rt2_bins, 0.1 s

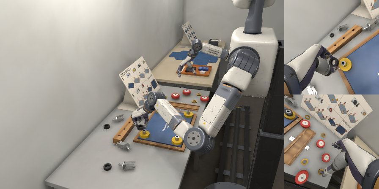R 428 -425 186, -24 0 -97, 97 2 -24, 96, tips 15 -12 123, 21 106 124, 4 106 125, -13 107 122, -28 104 102. L 544 186 100, 0 -1 -100, -100 7 0, 19, tips 15 -23 124, 15 -70 125, 7 -45 63, -10 -42 56, -22 -41 51. Base. Camera 78 1219 847, 36 -82 -44, -92 -38 -4

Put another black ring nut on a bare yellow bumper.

0 128 128 128 128 128 128 0 128 128 128 128 128 128 128 128 128 128 128 128 128 128 128 125 121 122 128 128 128 246 128 128 128 128 128 128 128 128 128 128 128 128 128 128 128 128 128 128
